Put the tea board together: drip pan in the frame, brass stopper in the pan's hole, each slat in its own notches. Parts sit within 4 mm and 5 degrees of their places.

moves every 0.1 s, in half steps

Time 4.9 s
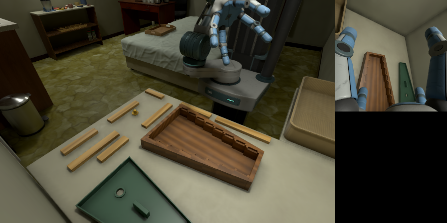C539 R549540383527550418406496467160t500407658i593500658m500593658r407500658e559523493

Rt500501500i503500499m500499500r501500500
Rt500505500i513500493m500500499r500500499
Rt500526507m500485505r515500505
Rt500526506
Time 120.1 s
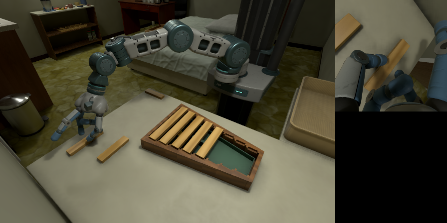C539 R419616364468585458420500559029t500476657i607500651m500524658r523500598e504547420

hold
hold
hold
hold
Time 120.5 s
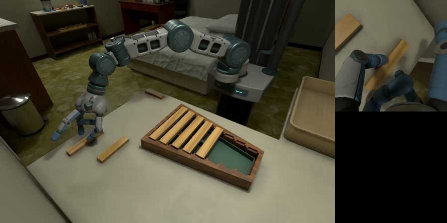C539 R419616364468585458420500559029t500476657i607500651m500524658r523500598e504547420

hold
R497510495
R494522492
R495526495
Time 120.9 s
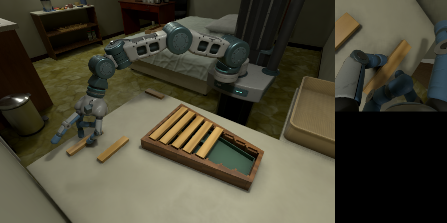C539 R419620363469585458420500559029t500476657i607500651m500524658r523500598e503549420

R496520499498502500500
hold
R500504502500500500500
hold
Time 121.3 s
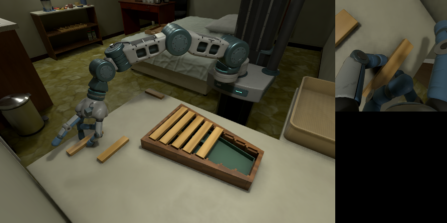C539 R419622363469585457420500560029t500476657i607500651m500524658r523500598e502550420

hold
Rt500502500m500494500
hold
hold
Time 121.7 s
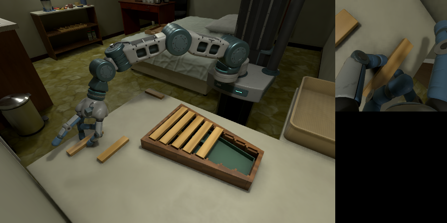C539 R419621363468585457420500560026t500477658i607500651m500521658r523500598e502550420

Rt500502500m500494499
Rt500503499m500491497
Rt500504499m500489496
Rt500506498m500488495
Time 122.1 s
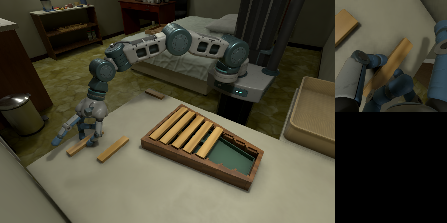C539 R418621363468585457420500560024t500476658i607500651m500519658r523500598e502550420

Rt500507498
Rt500508497m500488494
hold
hold
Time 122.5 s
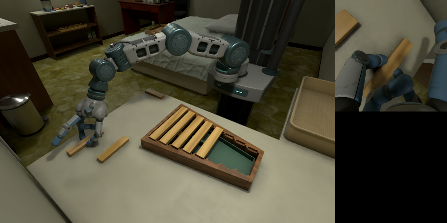C539 R419621363468585457420500560023t500477658i607500651m500519658r523500598e502550420

hold
R500498498
R500494498
R500492500
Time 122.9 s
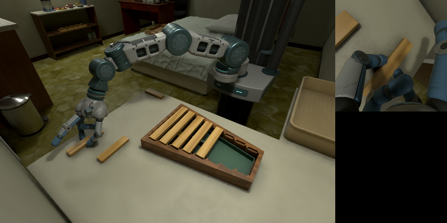C539 R419621363468585457420500560023t500477658i607500651m500519658r523500598e502550419

R500486502
R500482502
R500486500
hold
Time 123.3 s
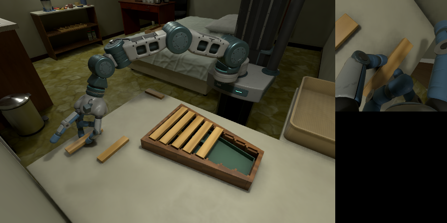C539 R419618363468585457420500560023t500477658i607500651m500519658r523500598e502549420

hold
R504482499
R515464497
R542458495502500502500e550464489
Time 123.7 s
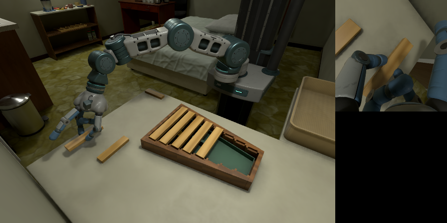C539 R421613363468585457420500560023t500477658i607500651m500519658r523500598e504546420

R568462491503500503500
R587470487503500503500
R595482489503500503500
R599490487503500503500
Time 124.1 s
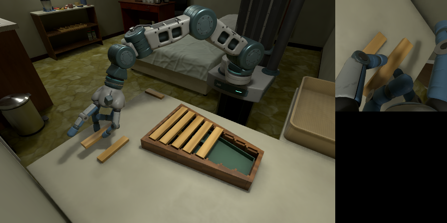C539 R439608360466584459420497560023t500477658i607500651m500519658r523500598e522535416

R600490486503500503500
R597492487503500503500
R597492489504500501500
R597490487504500501500
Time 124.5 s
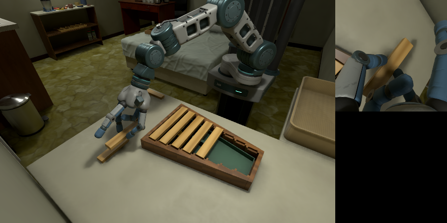C539 R460606357464584460420494560023t500477658i607500651m500519658r523500598e541526414

R597490487503500503500
R599492487505500503500
R599492487
R597492487503500503500
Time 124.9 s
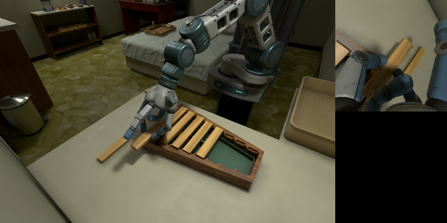C539 R482604355462584462420491559023t500477658i607500651m500519658r523500598e559518414

R595492487503500503500e579484505
R597492487503500503500
R598490485503500503500
R597490487503500503500
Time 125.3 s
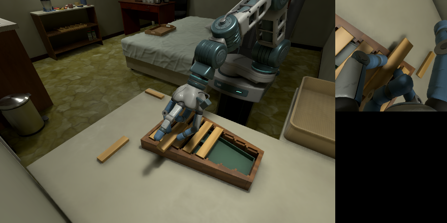C539 R503602352460584464420487559023t500477658i607500651m500519658r523500598e576514416

R597492487503500503500
R597492487503500503500
R597492487503500503500
R597496487503500503500
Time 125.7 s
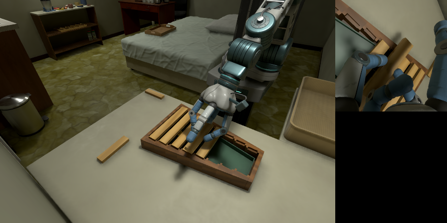C539 R524600349458584465421484559023t500477658i607500651m500519658r523500598e590511419

R593500486503500503500
R576514489
R557526492504500501500
R534534495
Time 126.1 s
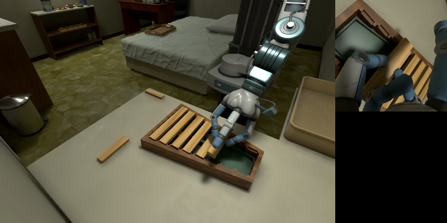C539 R539604347457584467421482558023t500477658i607500651m500519658r523500598e599510419

R515530497
R504518499
hold
hold
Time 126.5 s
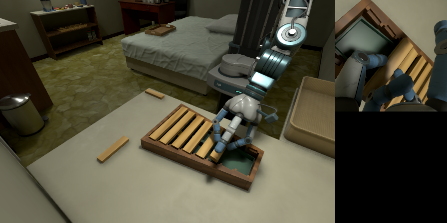C539 R540607346457584467421482558023t500477658i607500651m500519658r523500598e599511418

R498500502
hold
hold
hold
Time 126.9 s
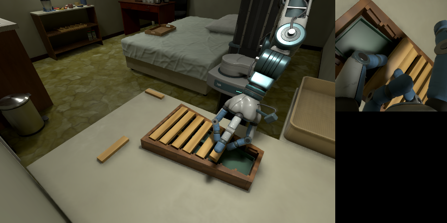C539 R540608347457584467421482558023t500477658i607500651m500519658r523500598e599511418

R498498500500500502500
hold
R500500500
hold
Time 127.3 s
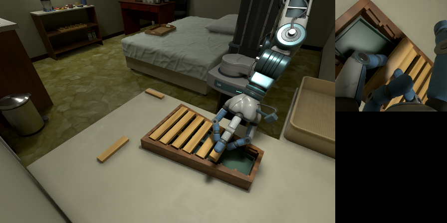C539 R539607347456584467421481558023t500477658i607500651m500519658r523500598e599511418

hold
R502502500502500498500
R502504500505500497500
R502506500
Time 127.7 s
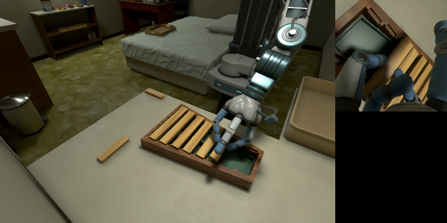C539 R540608347457585469421481558023t500477658i607500651m500519658r523500598e599512417

R500508500
R498506498
R495504495
R497504497498500502500
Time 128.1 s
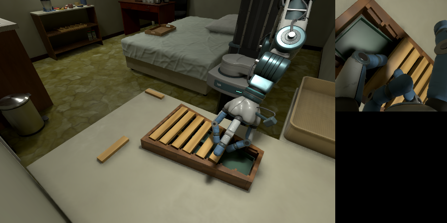C539 R539609346457585469421481558023t500477658i607500651m500519658r523500598e598512416

R502504500495500503500
R504504499
R504504499
R502504500
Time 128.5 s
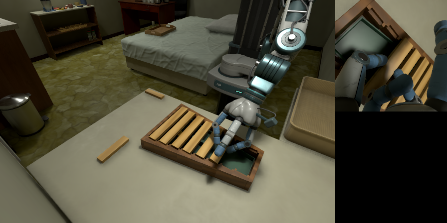C539 R540610346456584467421481558023t500477658i607500651m500519658r523500598e599513416

hold
R500502502
hold
hold
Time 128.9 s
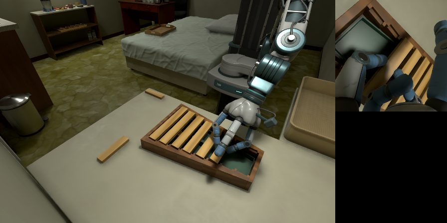C539 R540611346456584467421481558023t500477658i607500651m500519658r523500598e599513416

Rt500497500m500506500
Rt500495500
Rt500494499
Rt500496500m500505500
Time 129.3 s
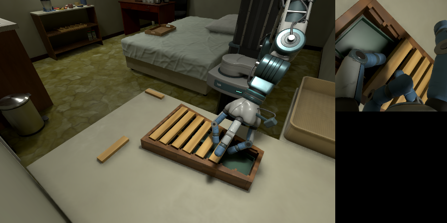C539 R540611346456584467421481558032t500472658i607500651m500523658r523500598e599513416

Rt500501500m500503500
Rt500503501m500502501
Rt500503500m500501502
Rt500502500m500498501
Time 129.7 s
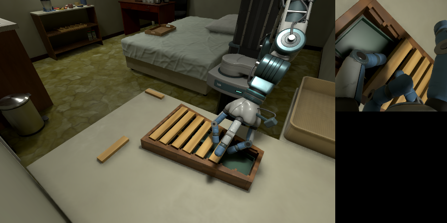C539 R540611346456584467421481558031t500474658i607500651m500524658r523500598e599513416

Rm500497501
Rm500497501
hold
Rm500501500
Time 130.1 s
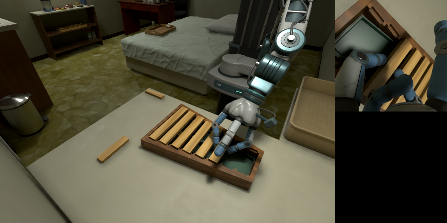C539 R540611346456584467421481558027t500475658i607500651m500521659r523500598e599513416

Rm500502499
hold
Rm500502499
R500500498
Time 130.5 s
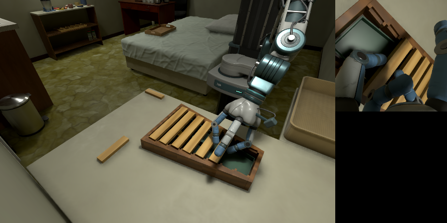C539 R540611346456584467421481558029t500475658i607500651m500523658r523500598e598513416

hold
hold
Rt500501500
Rm500501500
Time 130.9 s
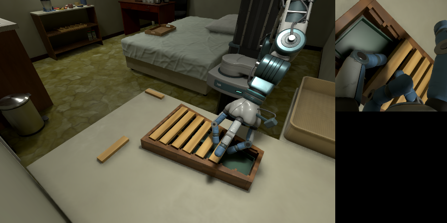C539 R540611346456584467421481558029t500475658i607500651m500523658r523500598e598513416

R499490504500502500500
R496472507500506500500t500500499
R486460524498514500500
R469460546497526497500
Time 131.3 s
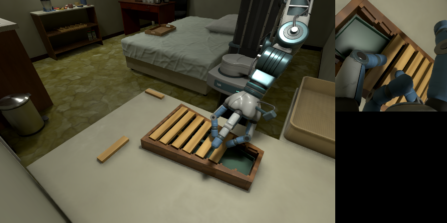C539 R538605350454583470426482564030t500476657i607500651m500524658r523500598e600511418

R456472568497534495500
R450488577497538495500
R449502581498538498500e494500517
R447506578498538498500
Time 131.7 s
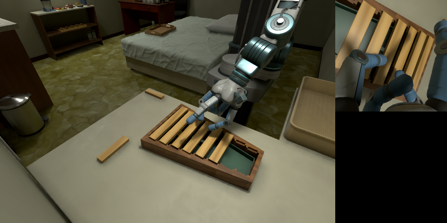C539 R527603366450584481445486583030t500475657i607500651m500524658r523500598e599509424

R449506579497538497500
R445506580497538497500
R447506580497536497500
R447506578496536499500
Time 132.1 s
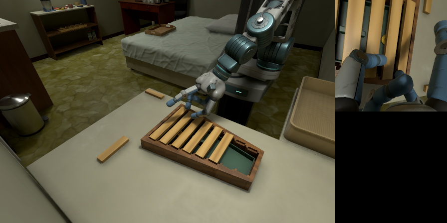C539 R516604384448585493470489595030t500475657i607500651m500524658r523500598e595508426

R449506579496536499500
R449506579496538499500
R447506580496538499500
R447508580496536499500
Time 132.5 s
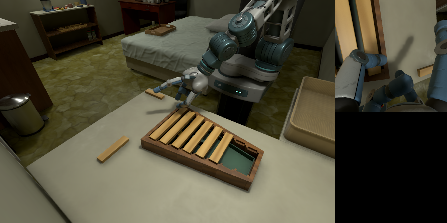C539 R505605401448585505497493600030t500475657i607500651m500524658r523500598e590508427

R447506580496536499500
R447506580496538499500e461510501
R447506578496538499500e462512504
R449506579496536501500
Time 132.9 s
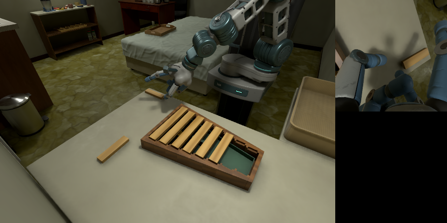C539 R494607419452586516525496597030t500475657i607500651m500524658r523500598e581510428

R447508578496536501500
R446510578496536501500
R451518573498536502500
R457528562498532502500
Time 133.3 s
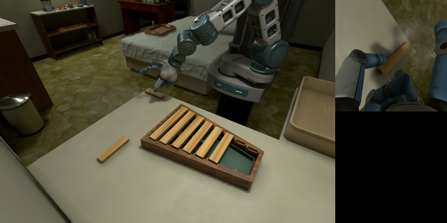C539 R483610436457586526550499587030t500475657i607500651m500524658r523500598e570512428

R468534542498524502500
R480532524498516502500
R492524510500510502500
hold
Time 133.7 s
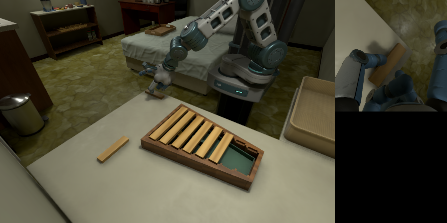C539 R479616441460587530560500580030t500475657i607500651m500524658r523500598e561516427

hold
hold
hold
R496512501
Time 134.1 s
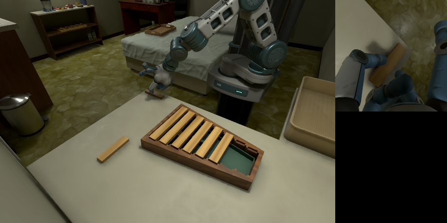C539 R479616441459586530559500581030t500475657i607500651m500524658r523500598e561516427

R493524503
R493526503
R498520502
R500512500
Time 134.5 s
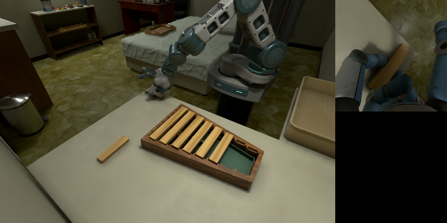C539 R478621441459586530559500581030t500475657i607500651m500524658r523500598e558518427

hold
hold
hold
Rt500502500m500494499
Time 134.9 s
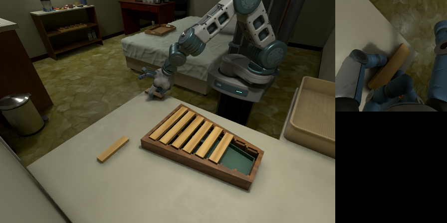C539 R478622441459586530559500581030t500475657i607500651m500524658r523500598e558518427

hold
Rm500494500
Rt500502500m500494500
Rt500504500m500494500
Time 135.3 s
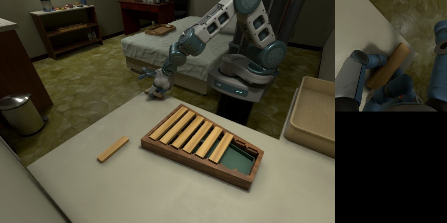C539 R478621441459586530559500581025t500476658i607500651m500520659r523500598e558518427

Rt500505500m500492499
Rt500507499m500491497
Rt500507498m500489495
Rt500508497m500492496
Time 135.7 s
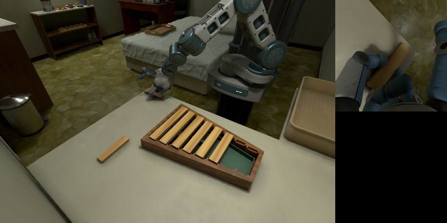C539 R478621441459586530559500581023t500477659i607500651m500520659r523500598e558518427

hold
hold
R500500502
hold
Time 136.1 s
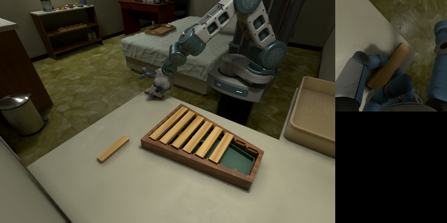C539 R478621441459586530559500581023t500478659i607500651m500520659r523500598e558518427

R500496502
R500492500
R500486500
R500482500
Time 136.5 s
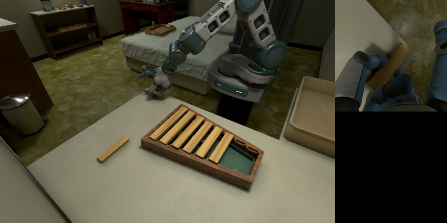C539 R478619441459586530559500581024t500478659i607500651m500521659r523500598e559517427

R500488500
hold
R498498500
hold
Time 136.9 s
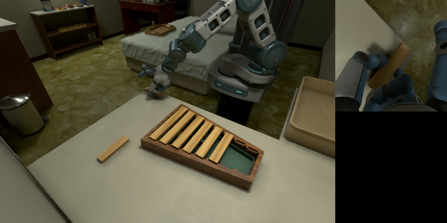C539 R478618441459586530559500581024t500478659i607500651m500521659r523500598e559517427

hold
hold
R503484497500496500500
R511466488500492500500
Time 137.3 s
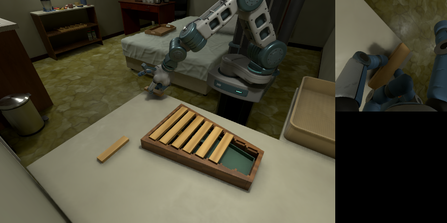C539 R478616440459586529558500582024t500478659i607500651m500521659r523500598e560516427

R525460469498482500500
R541462448498474502500
R552472434498470502500
R558482425498470502500
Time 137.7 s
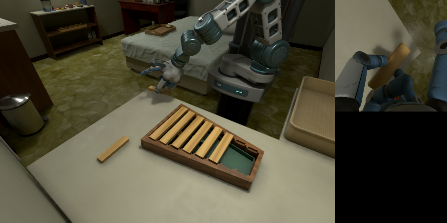C539 R488609428453586519541502591024t500478659i607500651m500521659r523500598e573511428

R558490423496470499500e562490508
R558492423496468499500
R558492425496468499500
R556492423496468499500
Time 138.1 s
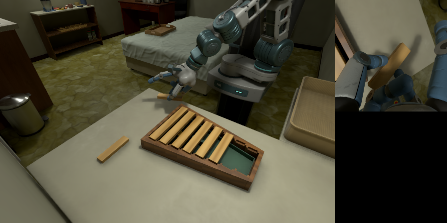C539 R500607411450587505518505598023t500478659i607500651m500521659r523500598e585508430

R556492423496468499500
R558492423496468501500
R558492423496468499500
R556492423496468499500
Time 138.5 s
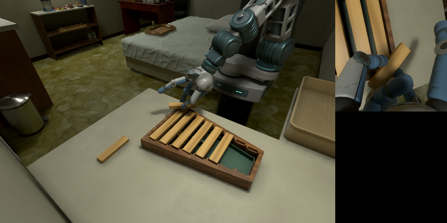C539 R512605394451586491494507600023t500478659i607500651m500521659r523500598e593507431

R556492424496468499500
R558492423496468499500
R556492423496468499500
R556492423497468497500
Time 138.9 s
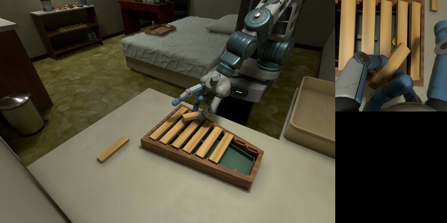C539 R525603377455586477471510595023t500478659i607500651m500521659r523500598e598506431

R556490424497468497500
R556490423496468499500
R556492423496468499500
R556492423497468497500e505508487
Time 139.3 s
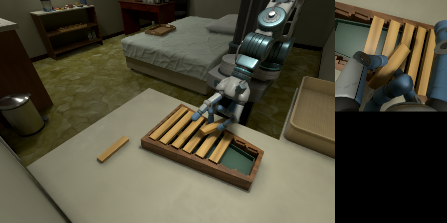C539 R537601360462586466449512585023t500478659i607500651m500521659r523500598e600506430

R556492423497468497500e504510484
R556492424497468497500e500508482
R554496424497468497500e497510477
R551502427497470497500
